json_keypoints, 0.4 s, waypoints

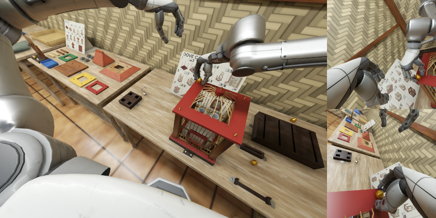R 597 -6 278, 0 -1 -100, 79 61 0, 30, tips 15 28 135, 25 74 136, 6 73 135, -11 44 71. L 635 149 431, 22 -26 -94, -60 72 -34, 42, tips 14 -22 134, 25 -80 135, 7 -80 135, -11 -80 131. Base. Camera 129 25 584, 61 20 -77, 31 -95 0
{"right": {"points": [597.0, -4.7, 397.5, 577.2, -20.9, 277.6, 616.9, 9.6, 277.4], "thumb": [14.7, 27.6, 134.5], "index": [25.2, 74.1, 135.7], "middle": [6.4, 73.5, 135.3], "ring": [-10.8, 43.6, 71.3]}, "left": {"points": [608.3, 180.6, 543.6, 616.0, 171.6, 420.3, 653.3, 127.1, 441.4], "thumb": [13.9, -21.8, 133.8], "index": [25.3, -80.2, 135.3], "middle": [6.5, -79.7, 135.4], "ring": [-11.0, -80.2, 131.3]}, "base": [0.0, 0.0, 0.000]}

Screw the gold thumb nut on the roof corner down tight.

{"right": {"points": [596.6, -5.6, 397.7, 578.9, -18.9, 277.7, 613.8, 7.4, 277.6], "thumb": [15.2, 32.0, 134.5], "index": [25.2, 69.6, 135.7], "middle": [6.4, 70.0, 135.3], "ring": [-10.9, 43.5, 70.5]}, "left": {"points": [607.8, 180.7, 543.9, 615.5, 171.8, 420.5, 652.9, 127.1, 441.7], "thumb": [13.4, -21.8, 133.8], "ring": [-11.1, -80.8, 131.3]}}
